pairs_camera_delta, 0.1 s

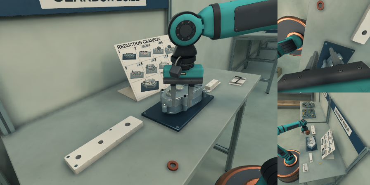R 139 32 526, 9 90 43, -97 -2 24, 38. Camera 382, -8 -90 -42

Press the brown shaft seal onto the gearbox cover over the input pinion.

position x=-22 y=+46 z=-50 rotation rx=-1.3 ry=-11.4 rz=-4.9
